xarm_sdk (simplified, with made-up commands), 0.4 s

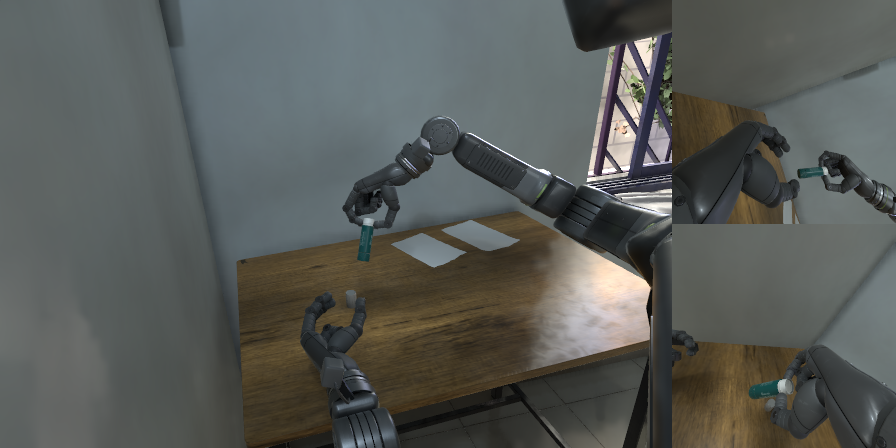R 551 -360 203, 5 27 -96, 96 26 13, 9, tips 18 30 107, 18 62 108, 6 45 63, -10 42 56, -22 42 51. L 492 -177 158, 17 -95 28, -98 -13 15, 42, tips 15 -19 124, 23 -75 125, 6 -75 125, -10 -40 66, -22 -39 60. Camera 160 277 543, 54 -74 -40, -82 -56 -8
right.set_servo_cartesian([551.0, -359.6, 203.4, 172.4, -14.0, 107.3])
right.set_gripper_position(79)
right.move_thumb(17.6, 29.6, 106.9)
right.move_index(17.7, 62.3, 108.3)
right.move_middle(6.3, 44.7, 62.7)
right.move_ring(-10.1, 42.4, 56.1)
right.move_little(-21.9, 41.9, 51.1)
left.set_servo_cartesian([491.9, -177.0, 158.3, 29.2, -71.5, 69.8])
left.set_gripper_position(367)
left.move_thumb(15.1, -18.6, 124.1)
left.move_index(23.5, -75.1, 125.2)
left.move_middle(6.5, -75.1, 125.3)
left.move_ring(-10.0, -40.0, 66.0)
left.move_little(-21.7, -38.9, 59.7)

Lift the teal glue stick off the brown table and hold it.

right.set_servo_cartesian([522.1, -275.6, 218.5, 168.4, -26.4, 115.2])
right.set_gripper_position(0)
right.move_thumb(18.2, 39.9, 101.5)
right.move_index(19.8, 50.0, 101.9)
right.move_middle(6.3, 44.8, 62.7)
right.move_ring(-10.6, 41.9, 56.5)
right.move_little(-21.6, 42.0, 51.2)
left.set_servo_cartesian([491.7, -176.8, 158.5, 29.2, -71.6, 69.8])
left.set_gripper_position(371)
left.move_thumb(15.1, -18.9, 124.4)
left.move_index(23.5, -75.2, 125.2)
left.move_middle(6.7, -75.2, 125.0)
left.move_ring(-10.0, -40.0, 65.9)
left.move_little(-21.5, -39.0, 59.7)
